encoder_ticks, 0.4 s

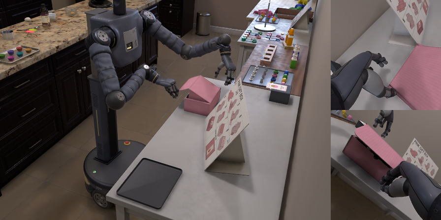R joints 43 28 -90 130 -19 -91 77, 415 -6 62, 43 6 -90, 87 23 43, 0, tips 15 41 125, 24 53 126, 6 52 126, -10 40 66, -21 39 60. L joints 49 21 -20 81 51 -93 5, 622 168 148, -23 -21 -95, -90 41 13, 72, tips 15 -3 125, 24 -91 125, 7 -91 126, -10 -40 66, -22 -39 60. Torso joints 739. Base. Camera 1166 -1485 964, -41 75 -52, 87 49 3
2539,2371,1022,3532,1833,1018,2929,0,15,41,125,24,53,126,6,52,126,-10,40,66,-21,39,60,2607,2286,1824,2975,2626,987,2107,72,15,-3,125,24,-91,125,7,-91,126,-10,-40,66,-22,-39,60,739,0,0,2048

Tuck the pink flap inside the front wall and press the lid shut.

2543,2352,1008,3520,1824,999,2934,0,16,55,120,23,45,123,6,46,123,-10,40,62,-20,39,56,2629,2221,1771,2933,2601,998,2108,79,15,0,125,24,-94,125,6,-94,126,-10,-40,66,-21,-39,60,740,0,0,2048
